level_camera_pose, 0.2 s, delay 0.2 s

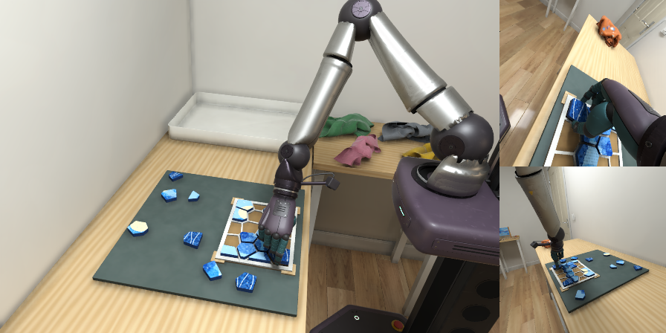R 107 619 607, -1 100 -3, -30 -3 -95, 26, tips 15 17 124, 15 74 125, 6 43 68, -10 41 61, -22 41 55. Base. Camera 659, 3 53 85, 100 -5 0
R527655402499600497470497405026t500500500i500500500m500500500r500500500l500500500 B500500500

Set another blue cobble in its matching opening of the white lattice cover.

R527656402499600497470497405011t500506499i500494499
